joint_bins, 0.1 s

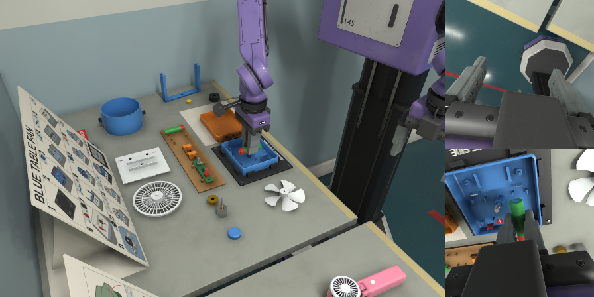R joints 113 1 37 83 -35 -55 -99, 516 -40 72, 0 -1 -100, 22 97 -1, 17. L joints 163 17 -9 123 -10 -46 16, 410 335 207, 0 0 -100, 0 -100 0, 94. Torso joints 785. Base. Camera 1068 515 668, -50 -61 -61, -77 63 0

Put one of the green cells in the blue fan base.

126 127 127 127 127 130 128 0 128 128 128 128 128 128 128 255 128 128 128 128
